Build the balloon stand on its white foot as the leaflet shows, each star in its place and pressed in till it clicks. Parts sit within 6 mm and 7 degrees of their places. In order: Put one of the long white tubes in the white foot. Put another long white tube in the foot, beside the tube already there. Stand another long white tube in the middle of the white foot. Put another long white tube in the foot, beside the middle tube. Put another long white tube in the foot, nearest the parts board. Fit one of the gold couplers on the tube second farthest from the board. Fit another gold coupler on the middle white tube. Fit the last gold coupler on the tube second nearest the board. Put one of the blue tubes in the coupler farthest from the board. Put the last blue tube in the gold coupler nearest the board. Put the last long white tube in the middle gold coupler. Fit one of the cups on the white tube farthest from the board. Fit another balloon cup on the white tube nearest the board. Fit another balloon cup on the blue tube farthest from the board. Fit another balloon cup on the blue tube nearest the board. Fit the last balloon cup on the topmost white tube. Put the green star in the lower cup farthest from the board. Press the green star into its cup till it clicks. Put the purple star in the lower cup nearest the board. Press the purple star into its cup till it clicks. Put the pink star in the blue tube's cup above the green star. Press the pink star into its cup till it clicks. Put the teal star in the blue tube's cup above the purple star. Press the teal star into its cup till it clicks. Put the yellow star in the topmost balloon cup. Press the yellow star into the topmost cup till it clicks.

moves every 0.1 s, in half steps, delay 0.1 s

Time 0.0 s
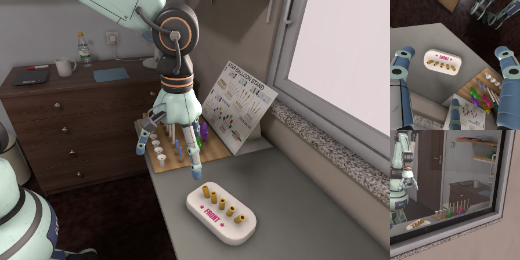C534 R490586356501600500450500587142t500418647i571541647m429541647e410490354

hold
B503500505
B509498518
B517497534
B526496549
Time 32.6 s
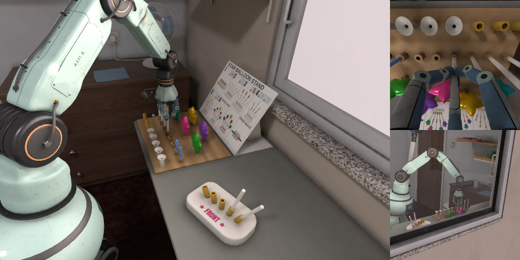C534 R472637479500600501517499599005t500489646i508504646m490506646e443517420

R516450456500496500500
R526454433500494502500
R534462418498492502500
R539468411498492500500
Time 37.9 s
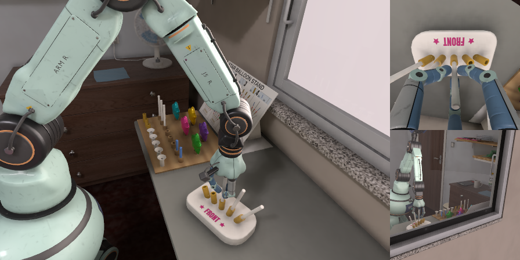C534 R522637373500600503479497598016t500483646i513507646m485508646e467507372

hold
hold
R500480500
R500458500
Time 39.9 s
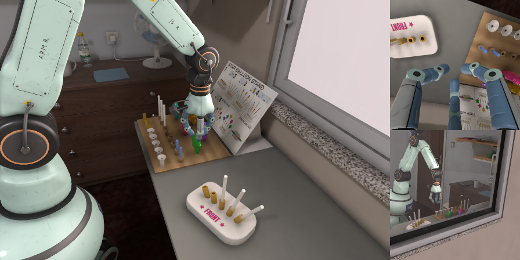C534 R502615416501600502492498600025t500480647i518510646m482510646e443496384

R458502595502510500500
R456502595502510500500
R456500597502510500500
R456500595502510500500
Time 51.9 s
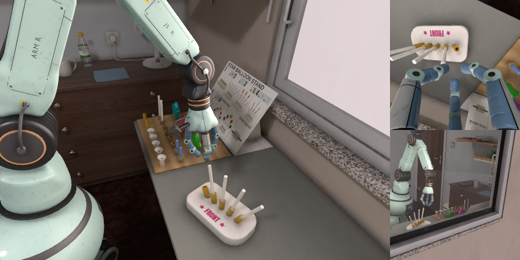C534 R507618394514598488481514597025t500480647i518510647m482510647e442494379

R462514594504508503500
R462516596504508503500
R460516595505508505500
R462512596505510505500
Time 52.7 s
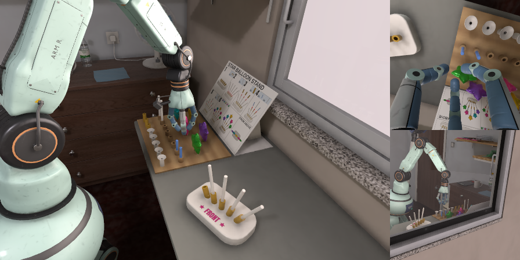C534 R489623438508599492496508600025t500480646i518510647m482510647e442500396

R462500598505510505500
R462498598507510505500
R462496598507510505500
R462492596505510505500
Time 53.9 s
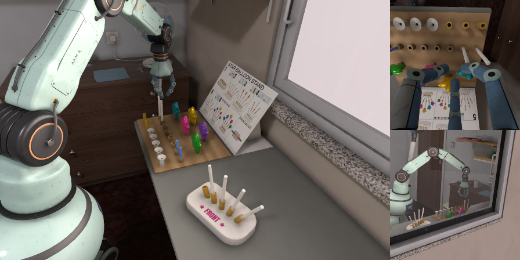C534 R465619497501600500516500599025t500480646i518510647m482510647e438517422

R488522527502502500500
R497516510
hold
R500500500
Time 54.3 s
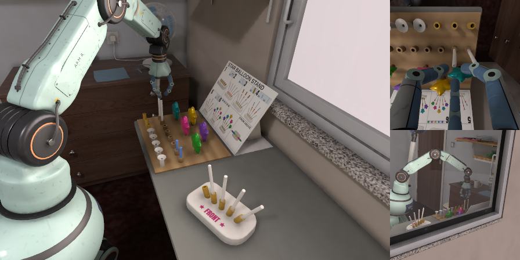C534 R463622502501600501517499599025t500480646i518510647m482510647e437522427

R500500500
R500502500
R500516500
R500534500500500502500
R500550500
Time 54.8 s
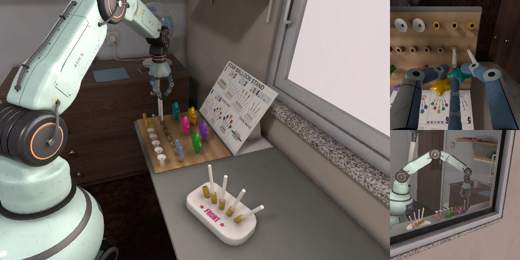C534 R463623502501600501517499599025t500480646i518510647m482510647e438523427

R500560500
R500564500
R500560500
R500550500
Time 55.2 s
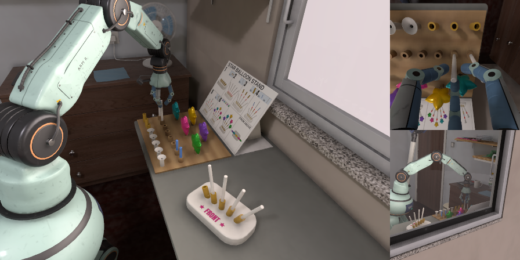C534 R463637502500600500517500599025t500480646i518510647m482510647e440530432

R500536500
R500520500
hold
hold
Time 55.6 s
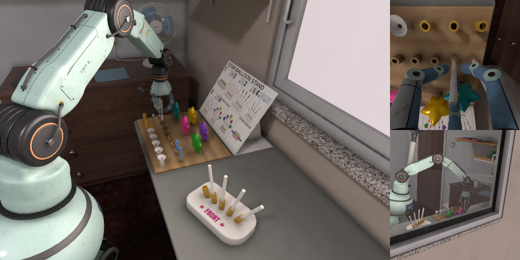C534 R463644502500600501517499599025t500480646i518510647m482510647e440533433

Rt500505500i495497500m505497500
hold
Rt500505500i495497500m505497500
Rt500505500i494497499m505497499
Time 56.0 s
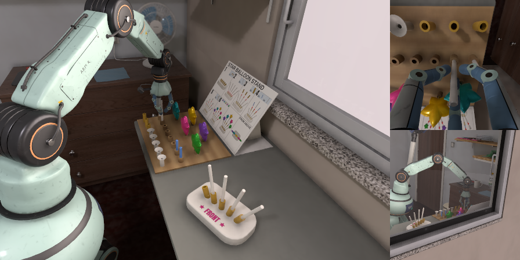C534 R463644502500600501517499599015t500484647i514508647m487508647e440533433

Rt500505500i494497499m505497499
Rt500505500i495497500m505498500
Rt500503500i500499500m502499500
Rt500503498i496497497m504498497
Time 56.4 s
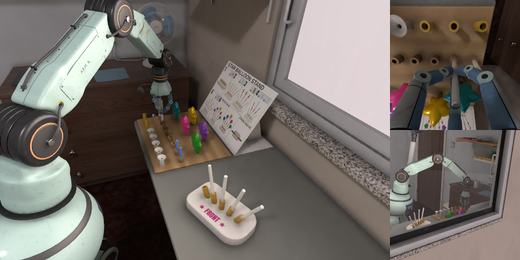C534 R463644502500600501517499599007t500488647i510506648m490506647e440532433

Rt500506496i491495494m508495495
Rt500508495i488493492m510494493
Ri489494494
hold
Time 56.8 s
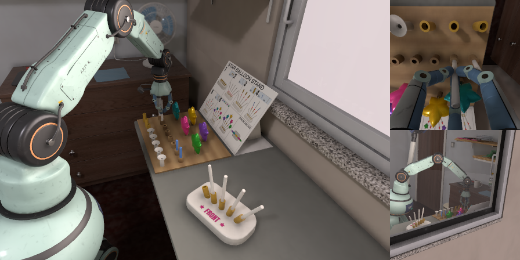C534 R463644502500600501517499599005t500489646i509505646m491505646e440533433

Rm509495495
hold
hold
R500482500
R500466500
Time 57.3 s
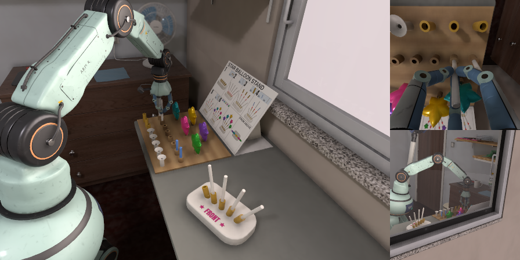C534 R463643502500600501517499599005t500489646i509505646m491505646e440533433

R500458500
R503456496
R513460482498498500500
R525466463496496497500
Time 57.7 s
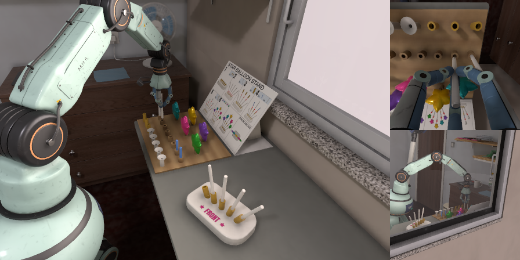C534 R464633500500600500516500599005t500489646i509505646m491505646e439526429

R534472444494496497500
R541476427492494497500
R544478415491492495500
R543480411491492495500
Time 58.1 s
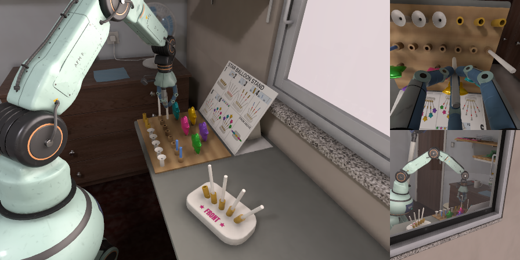C534 R472628488502600497512503599005t500489646i509505646m491505646e441520424

R541482409489490494500
R539484407487490492500
R538484406487490492500
R534484406487490492500
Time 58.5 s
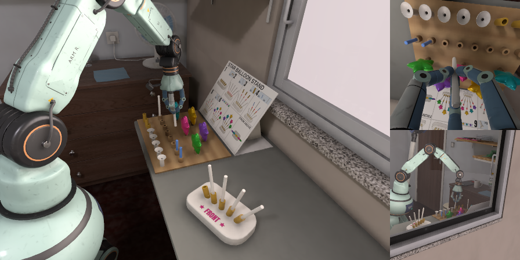C534 R481624468508599490506510599005t500489646i509505646m491505646e442512414

R532484405487488492500
R530484405487488492500
R530484403485488492500
R528486403485490492500
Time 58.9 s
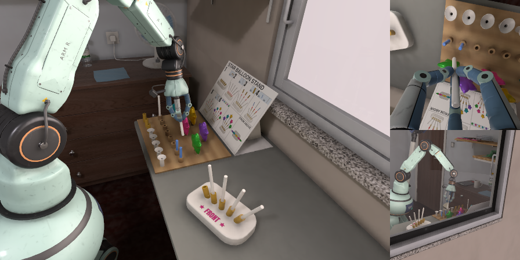C534 R489620444516597481497519598005t500489646i509505646m491505646e441503402

R526486403487490492500
R524488402487490492500
R524492402487490494500
R524498402487490494500
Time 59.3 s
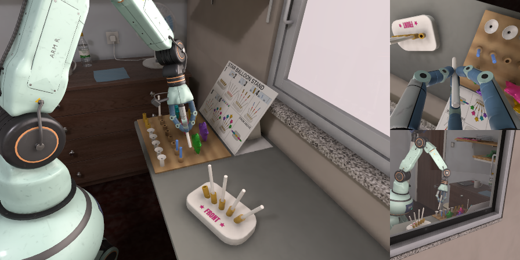C534 R494618425521594475491527596005t500489646i509505646m491505646e439499395

R524506400489490494500
R524516404491492493500
R523528420491494495500
R521538436493494495500
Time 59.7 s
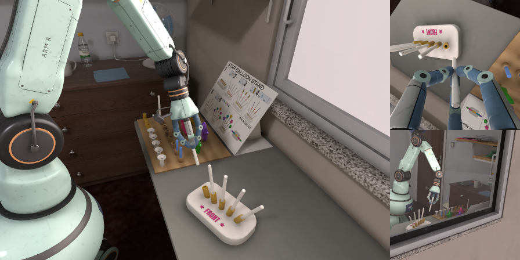C534 R500621402527591470486535593005t500489646i509505646m491505646e440496388

R518542458
R514536476496498497500
R508520489
hold
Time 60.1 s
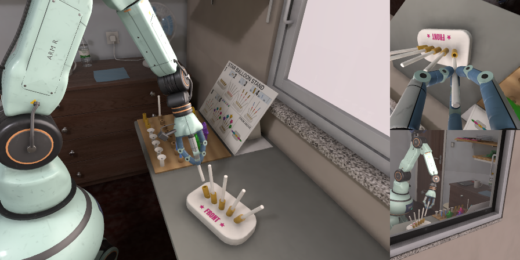C534 R503628396529590468484538591005t500489646i509505646m491505646e445498389

hold
hold
R502504498502500502500
R505508497504500503500
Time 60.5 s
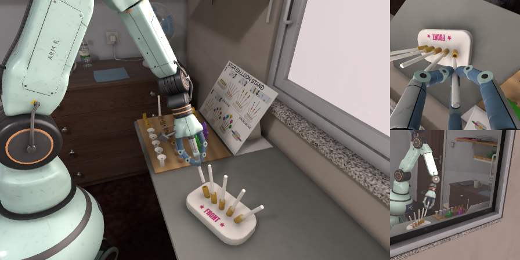C534 R503629395529590468484537591005t500489646i509505646m491505646e445499389

R505512497504502503500m509494495
R503512496
R503508496500500502500
R503508496
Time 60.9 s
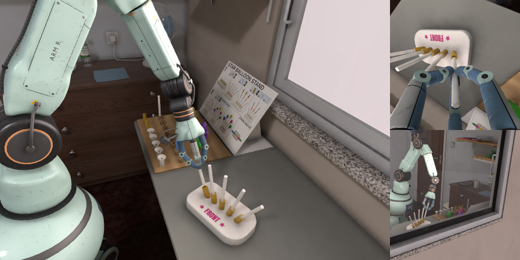C534 R503631395528591469484536592005t500489646i509505646m491505646e447500390

R503508496
R503508496
R503508496
R502508498
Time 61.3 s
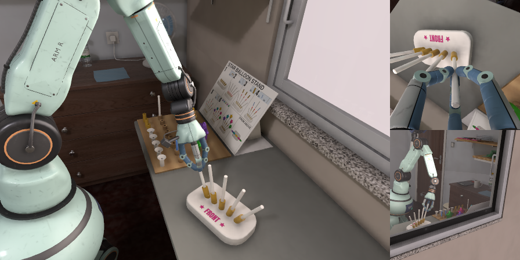C534 R504633394527591469484536592005t500489646i509505646m491505646e449501390

hold
R500502500
hold
hold
R503506496
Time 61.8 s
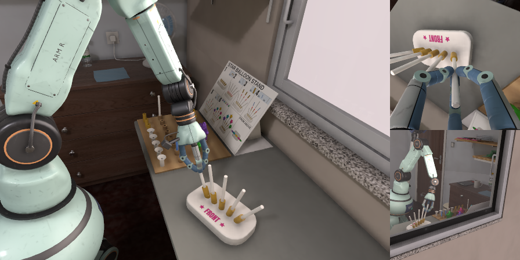C534 R504634394527591469484536592005t500489646i509505646m491505646e449501391

R505514495
R505518495
R507516495
R505516493
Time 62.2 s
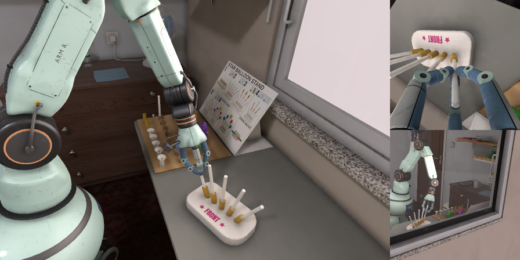C534 R505636393527591469484536592005t500489646i509505646m491505646e452503392

R505514493t500505497i492495495m507495496
R503508496t500502499i497498499m502498499
Rt500499500i501501500m499501500
R500502500t500497500i503502500m497502500
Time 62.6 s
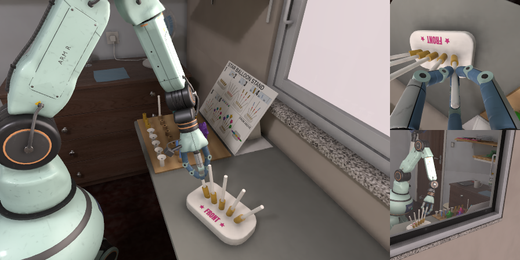C534 R506639392527591469484536592006t500488646i509505646m490505646e454504392

Rt500495500i504503500m496503500
Rt500491500i508505500m493505500
Rt500494500i507504500
Ri504502500
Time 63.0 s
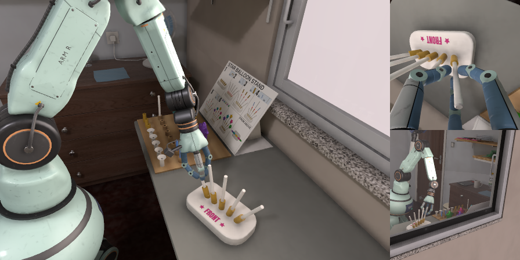C534 R506639392527591469484536592017t500483646i513508646m486508646e454504392

Rm498501501
hold
hold
R493480507
R488460514
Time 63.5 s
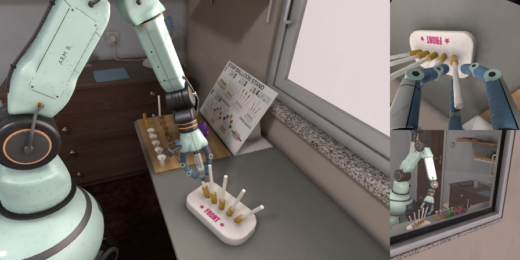C534 R506638392527591469484536592025t500480646i517510646m482511647e452503392

R483444518
R481436522
R481442523
R481454523t500497501i503501501m498501500
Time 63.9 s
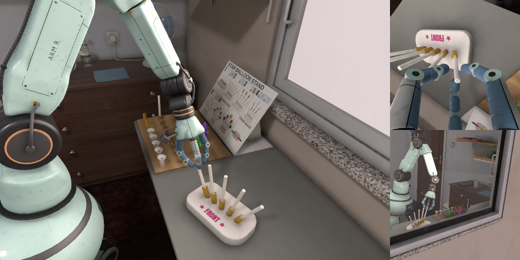C534 R502626396528591469484536592025t500480646i517510646m482511647e442497387

R477474533502502502500
R473496549504506503500i502501500
R464514568506508503500
R456524581508508503500
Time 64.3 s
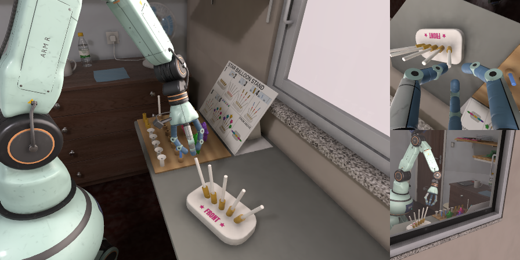C534 R497621403526592470486535593030t500477647i520511647m480512647e439496388

R453530586507510505500
R451532590509512505500
R450532594511514506500
R450530594513516506500
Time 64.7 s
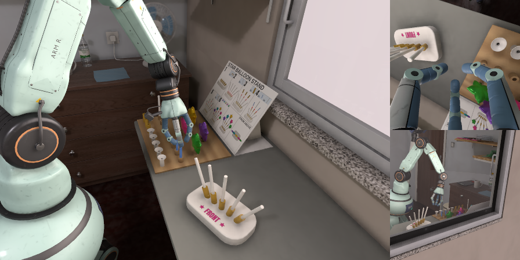C534 R486628424521594474493528596030t500477647i520511646m480512647e440501400

R450528594513516506500
R450526596513516506500
R450522598513516506500
R450520596515516506500
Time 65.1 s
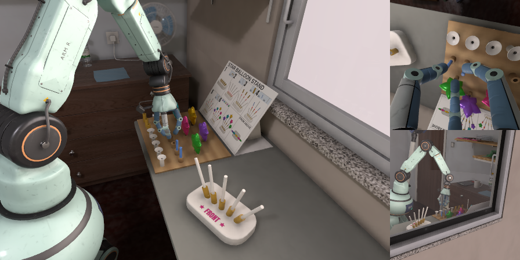C534 R476633442515596479503521598030t500477647i520511646m480512647e440506407

R450518594515516506500
R450514596513518508500
R452510596513518508500
R452508598513516506500
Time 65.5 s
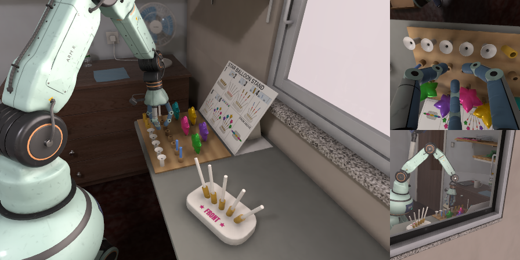C534 R464637463509599486514513598030t500477647i520511646m480512647e438512417

R450506596513514506500
R450506598513514506500
R449504600512514504500
R450504596512512504500
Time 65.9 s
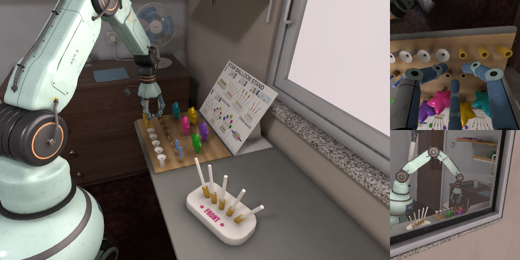C534 R453638485503600494525505597030t500477647i520511646m480512647e434519425

R458506585510510503500
R463512574508508503500
R475520549506504503500
R488526527504502503500
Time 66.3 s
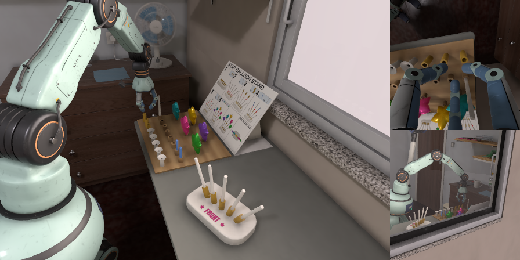C534 R443640504501600499533500595030t500477647i520511646m480512647e430528434

R496518512
R499506504
hold
hold
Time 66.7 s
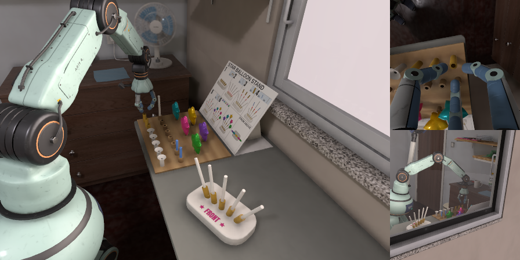C534 R441643507500600501534499594030t500477647i520511646m480512647e430531436

R500514498
R500528498
R500538498500502498500
R500540498
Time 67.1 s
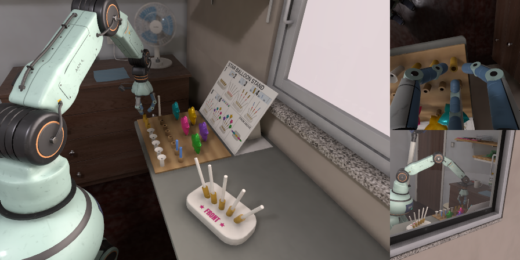C534 R441647507500600501534499594030t500477647i520511646m480512647e430533437

R498536500
R500528500
R500514500
hold
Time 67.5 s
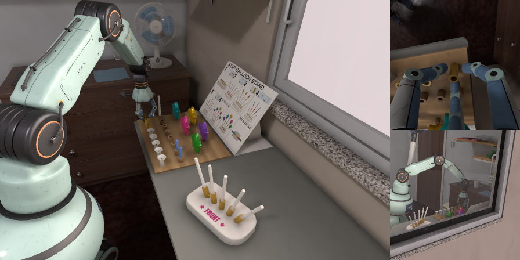C534 R441654507500600501534499594030t500477647i520511646m480512647e430537439

hold
R500500500t500506500i496498500m505497500
hold
Rt500506499i496498500
Rt500506499i496498500m505497499
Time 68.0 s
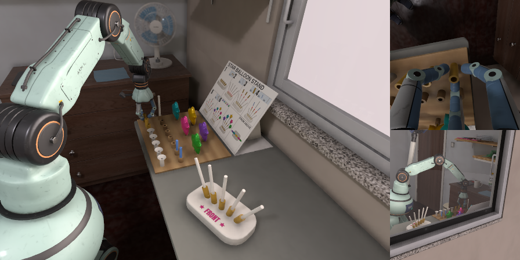C534 R441654507501600501534499594023t500481647i517510647m483510647e430537439

Rt500505500i496498500m505497500
Rt500504500i496498500
Rt500499500i496497500m500499500
Rt500502499i498499499m503498498
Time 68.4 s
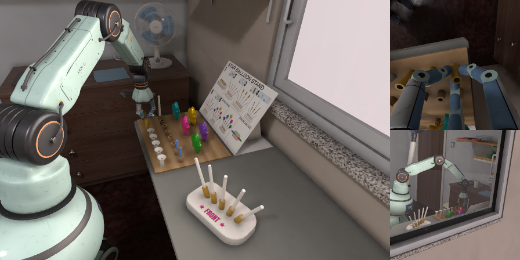C534 R441654507501600501534499594014t500486647i513508647m487508647e430537439

Rt500506497i494497496m508496496
Rt500508496i493496495m509495495
Rt500507497i493496496
hold
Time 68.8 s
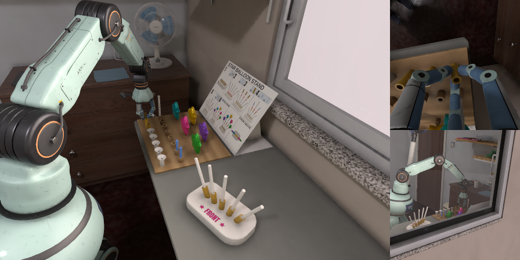C534 R441654507501600501534499594012t500487646i513507646m488507647e430537439

hold
R500482500m508496496
R502464500
R505452493502496500500
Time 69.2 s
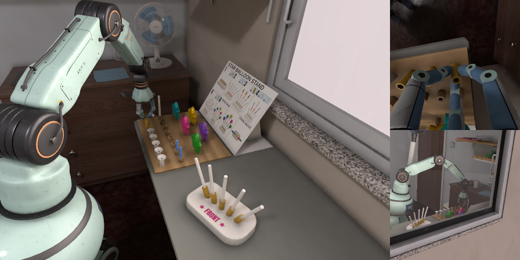C534 R441653507501600501534499594012t500487646i513507646m488507646e430536439

R512448484502494500500
R525448463500494502500
R538454445495492503500
R548458430493492503500
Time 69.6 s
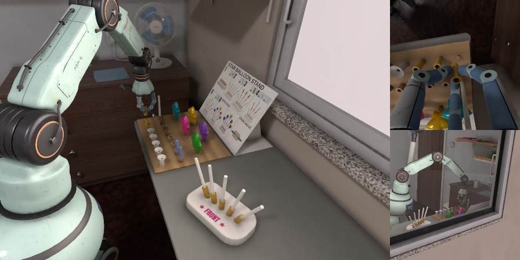C534 R444642503500600502531498595012t500487646i513507646m488507646e431527433

R554464421491490505500t500507497i492495496m509495496
R554466417491488507500m508495496
R556470417491488507500m509494495
R556472415491488507500t500508496i490494495m510494494
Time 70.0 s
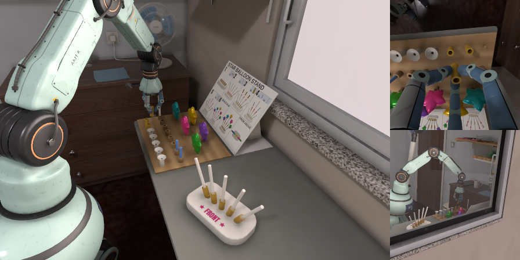C534 R455634486497600497524504597012t500487646i513507646m488507647e436517423

R556472415493488509500t500509496m511494494
R556472415495488509500
R557474413495486509500
R556476415497486510500
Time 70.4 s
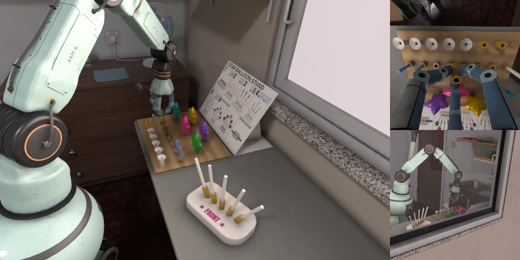C534 R469627465490599492513509599011t500487646i513507646m488507646e443509410

R554478415499488510500
R554478415501488510500
R556476415503488510500
R557478413505488511500
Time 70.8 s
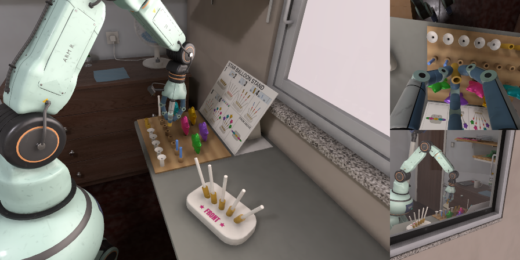C534 R481622446483598491502509600011t500487646i513507646m488507646e447505400

R554478415505490509500
R555480413507490507500
R555480413507492507500
R557480411509492507500
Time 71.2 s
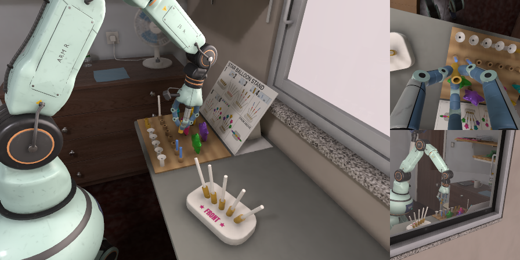C534 R492618430478597494495504600011t500487646i513507646m488507646e450503393

R555480413509492505500
R554482415510492501500t500508496i490495495m509494495
R555482413512494500500i489494494m510493495
R553484413512494500500
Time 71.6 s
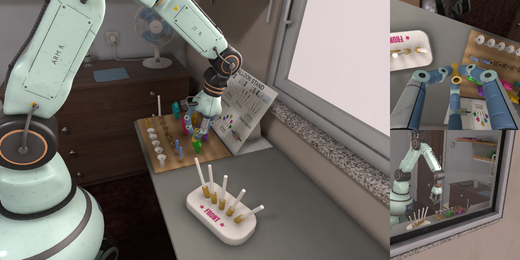C534 R504613410474597501489496599011t500487646i513507646m488507646e455502384

R553484413512494498500
R555486411511496495500m511494494
R555486411511496495500t500506497i493495496m508496496
R555486411511496493500
